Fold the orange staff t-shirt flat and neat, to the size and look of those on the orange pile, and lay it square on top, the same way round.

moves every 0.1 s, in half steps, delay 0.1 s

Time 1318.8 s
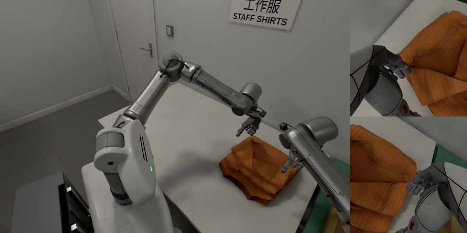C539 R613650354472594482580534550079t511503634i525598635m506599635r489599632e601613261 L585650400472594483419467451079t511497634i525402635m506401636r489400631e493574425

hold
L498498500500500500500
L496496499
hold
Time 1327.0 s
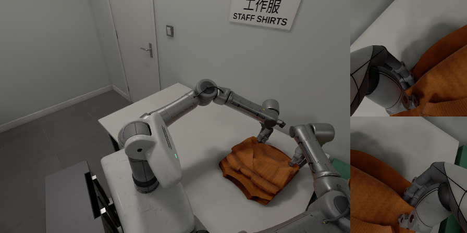C539 R645684379460588475575547547019t515530634i525565636m506566635r489565631e609630298 L618686417463588472429453447015t515467635i525436636m506436636r489432631e531605423

R496502499t501506500i500493500m500495500r500495500 L496504499500502500500t501492499i500508499m500506500r500504500
R496502499t501506500i500493499m500495500r500495500 L495504497t501497499i500507499m500506499r500504500
R495502497t501507500i500492499m500494500r500495500 Li499508498m500506499r500504500
Rt501508499i499492498m500494499r500495500 L495502497i499503499m500506499r499504500
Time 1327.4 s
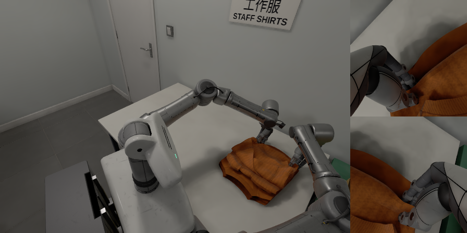C539 R645685379460588475574547547011t516533635i525559636m506561636r489559632e609630298 L618686417462588472429453448007t516465636i526442636m506441636r489437631e531606423

Rt501504499i499493498m500494499r500494500 L496504499m500506500r499504500
R498502498m500493499r500495500 L496502499m500506500r500504500
Rt501507498i499498499m500498499 Lt502485496i498507498m500503498r500506500
Rt503524493i497490496m500496497 Lt504469489i496516494m499507495r500507500
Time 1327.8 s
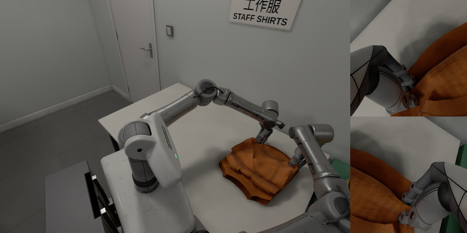C539 R644685379460588475574547547007t515532636i526555636m506556636r489553632e609630298 L618687417462588472429453448007t515467635i525444636m507445637r488442631e531606423

Rt505538485i495482492m500492494 Lt506456480i494524489m499511492
R496498499t506546478i494476488m499488493 Lt506456479i494525488m499513493
Rt506544478 Lt506456478
R498496498t506544478i494477488 L498498500t506456478
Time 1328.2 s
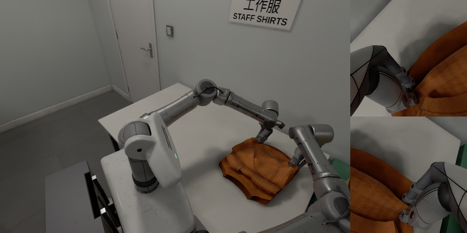C539 R644685379460588475574547547003t516535635i525554636m507555635r489553632e609631298 L618687417462588472429453448003t516465635i525446636m509445636r488447632e531606423

R500492500t506544478i494476488 L498494500t506455478i493524488m496514493
R500486500t506544478 L498488500t506455478
R500484500500500498500t506544478 L498484502t506455478
R502484502t506544478m501487494 L500484502t506454477m499515492
